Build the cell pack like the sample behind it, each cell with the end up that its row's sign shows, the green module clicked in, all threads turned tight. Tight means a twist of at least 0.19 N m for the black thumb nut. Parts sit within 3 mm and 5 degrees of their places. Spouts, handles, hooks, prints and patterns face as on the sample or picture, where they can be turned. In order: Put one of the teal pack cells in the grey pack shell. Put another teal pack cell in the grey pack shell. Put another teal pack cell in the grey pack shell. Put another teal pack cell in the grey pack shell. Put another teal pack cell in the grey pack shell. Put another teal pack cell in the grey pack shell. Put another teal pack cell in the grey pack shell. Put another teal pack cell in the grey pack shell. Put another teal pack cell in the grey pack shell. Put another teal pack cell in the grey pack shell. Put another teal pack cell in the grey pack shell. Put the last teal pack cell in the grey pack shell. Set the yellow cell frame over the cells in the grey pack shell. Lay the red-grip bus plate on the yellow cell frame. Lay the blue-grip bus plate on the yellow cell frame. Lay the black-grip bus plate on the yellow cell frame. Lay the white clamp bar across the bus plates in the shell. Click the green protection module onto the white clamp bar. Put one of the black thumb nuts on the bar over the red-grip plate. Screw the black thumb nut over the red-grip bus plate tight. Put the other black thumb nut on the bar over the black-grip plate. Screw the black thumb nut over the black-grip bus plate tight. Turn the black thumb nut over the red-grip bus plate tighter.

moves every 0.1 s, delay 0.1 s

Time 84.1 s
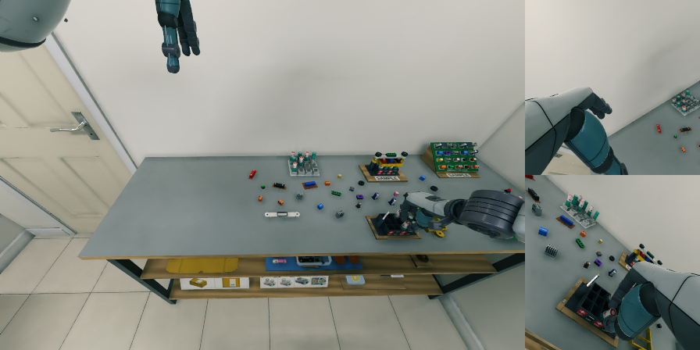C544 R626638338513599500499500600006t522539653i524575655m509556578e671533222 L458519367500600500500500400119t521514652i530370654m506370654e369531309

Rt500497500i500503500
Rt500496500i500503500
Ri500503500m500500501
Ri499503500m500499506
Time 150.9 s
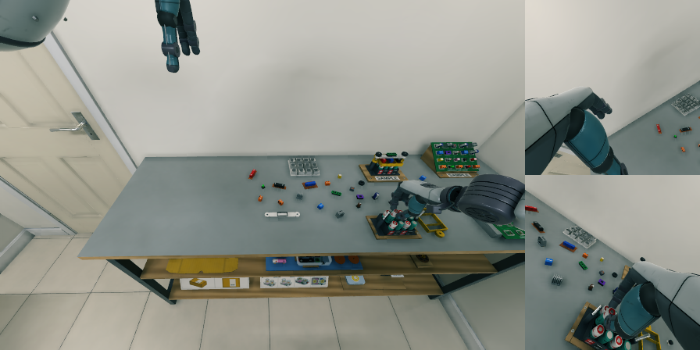C544 R615630344500600503499497600003t521542653i524575655m509556578e671536223 L458519367500600500500500400119t521514652i530370654m506370654e369531309

hold
R500502500t500499500
Rt500499500i500500499
Rt500497500i499502500
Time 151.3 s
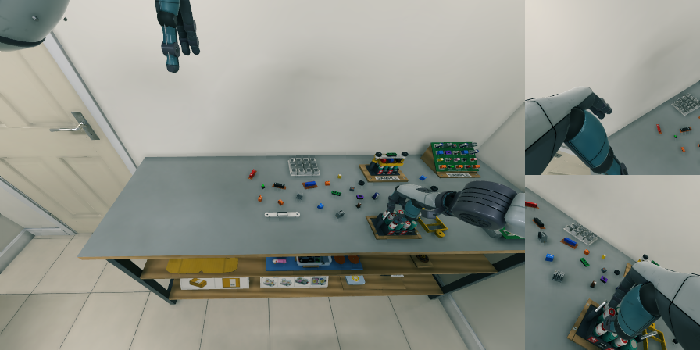C544 R615634344500600504499496600006t521540653i524577655m509556578e671537224 L458519367500600500500500400119t521514652i530370654m506370654e369531309

Rt500495500i499505500
Ri499504500m500500502
hold
Rm500498508
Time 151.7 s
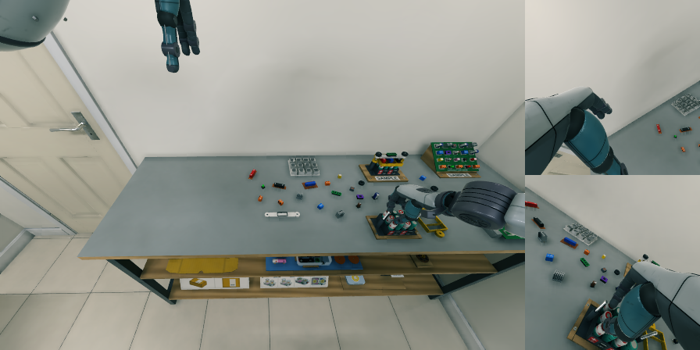C544 R615634344500600504499496600012t521536653i523580655m509556579e671537224 L458519367500600500500500400119t521514652i530370654m506370654e369531309

Rm500498510
hold
Rm500501505
Rm500500503
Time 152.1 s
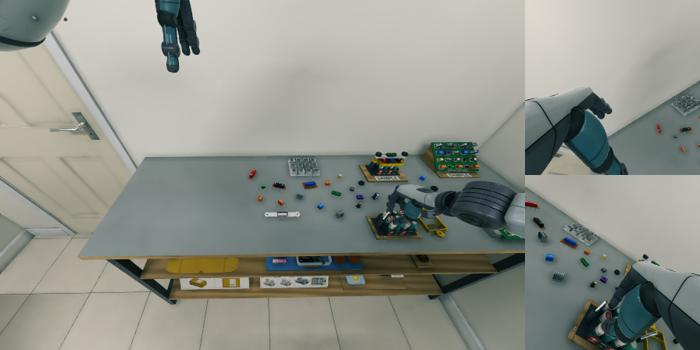C544 R615634344500600504499496600012t521535653i523581654m509554588e671537224 L458519367500600500500500400119t521514652i530370654m506370654e369531309

R500497500m500500503
R500491500
R503484501500503500500m500500502
R508476502500507500500
